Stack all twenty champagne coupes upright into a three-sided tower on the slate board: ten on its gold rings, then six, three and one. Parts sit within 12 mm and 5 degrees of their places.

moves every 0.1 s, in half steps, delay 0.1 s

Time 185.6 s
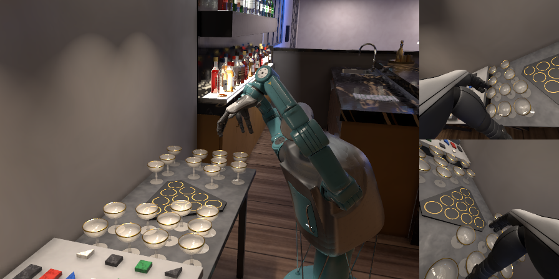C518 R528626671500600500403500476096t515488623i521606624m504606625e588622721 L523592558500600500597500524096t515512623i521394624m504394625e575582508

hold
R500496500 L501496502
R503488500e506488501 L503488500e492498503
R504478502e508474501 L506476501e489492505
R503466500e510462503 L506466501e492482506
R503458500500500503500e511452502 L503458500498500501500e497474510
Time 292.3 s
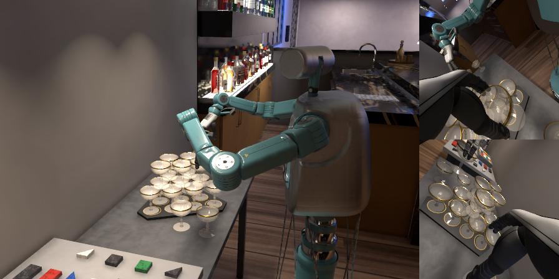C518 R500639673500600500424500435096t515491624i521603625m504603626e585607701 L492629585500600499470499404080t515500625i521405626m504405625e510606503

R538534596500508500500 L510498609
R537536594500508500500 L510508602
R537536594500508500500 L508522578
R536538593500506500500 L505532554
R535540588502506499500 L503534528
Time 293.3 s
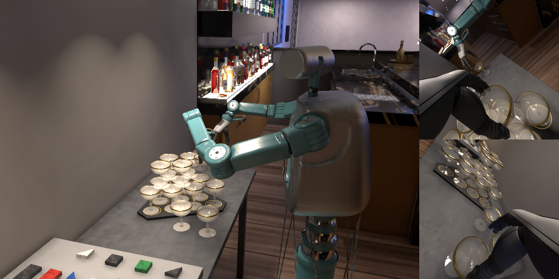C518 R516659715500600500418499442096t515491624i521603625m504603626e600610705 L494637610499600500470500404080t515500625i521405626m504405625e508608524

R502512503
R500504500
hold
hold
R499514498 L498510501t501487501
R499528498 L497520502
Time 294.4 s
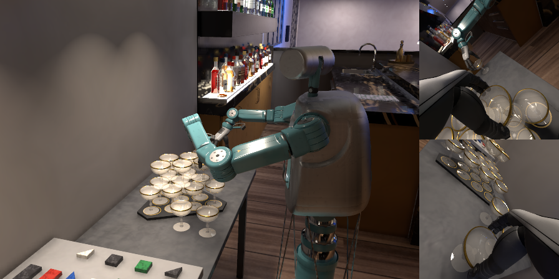C518 R516671715500600500418500442084t515498625i521597625m504596626e598614703 L494642610499600500471500404080t516500625i521405626m504405625e509611524

R500506500t500501500i500499500m500501500 Lt500501500i500499500m500499500
Rt500505501i500497501m500499500 Li500499500m500498500
Rt501511501i500494501m500497500 Lt500501500i500498500m500498500
Rt501514501i500491501m500496500 Lt500502500i500498500m500497500
Rm500496500 Lt500506500i500498501m500494500
Rt500513501i500490501m500495500 Li500495500
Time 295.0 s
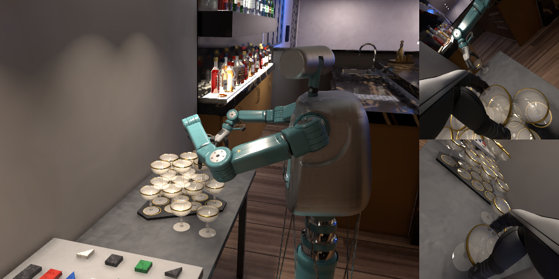C518 R516671715500600500418500442080t515500625i521596625m504595626e598614703 L494642610499600500471500404087t516504624i521401625m504402625e509611524

Lt499504500i500497500
hold
R501490502 L500490500
R500476500 L500478500
R497454500 L502460499e490474500
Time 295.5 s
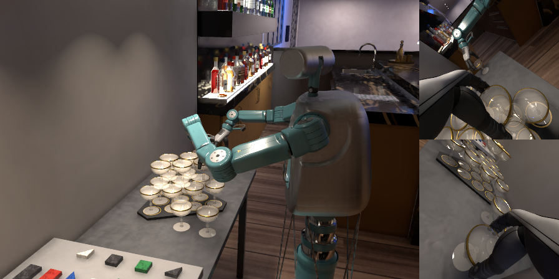C518 R516670715500600500418500442080t515500625i521595625m504595626e598613703 L493641610499600500471500404096t515509624i521397625m504398625e509610524

R496436495 L501448494
R491418487500504500500 L501450482
R481408477500506500500 L502460466500496500500
R469410461500508500500 L504474445499488498500
R458422446500512500500 L506488426499480498500
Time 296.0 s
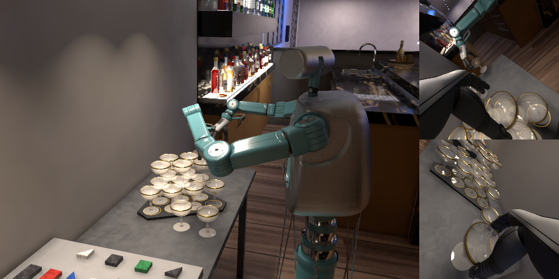C518 R513651711500600501417500445078t515501625i521595625m504593626e598606706 L494630605499600500473500404096t515509624i521397625m504397625e507605517

R448440432499514498500 L506502414500474500500
R439456423497514500500 L507512408500468500500
R434470417498514501500e448496483 L509520407500464500500
R435482414501514502500 L509526407499464498500
R435488414501514502500 L508532410499464498500
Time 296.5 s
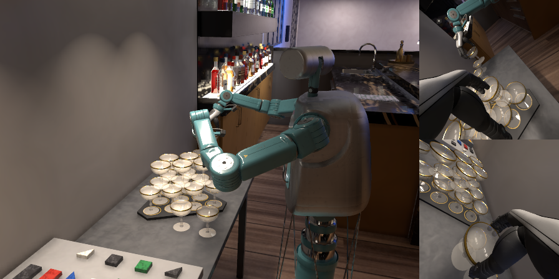C518 R498638692500600500410500456078t515501625i521595625m504593626e586605702 L496632581499600500501500400096t515509624i521397625m504397625e515608491

R432490414498514501500t502512501i499490501 L508540412500464500500
R432490414498514501500 L507550418500464500500
R433490412500514500500 L504558425500464500500
R433492412500516500500 L505564439500468500500
R433494415500516500500 L504568455499472498500
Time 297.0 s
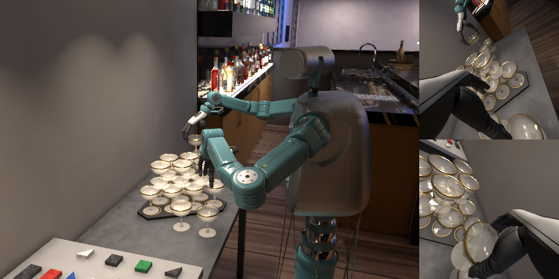C518 R480635669501600500405500468078t516501625i521595625m504593626e568605691 L498644560499600500534500406096t515509624i521397625m504397625e531608469

R435496418501512502500 L503568470499480498500
R439496423501508502500 L500562483500488500500
R449500433500506500500e453484445 L501546492
R459504448498504501500 L500530497500498500500e503502498
R474508467
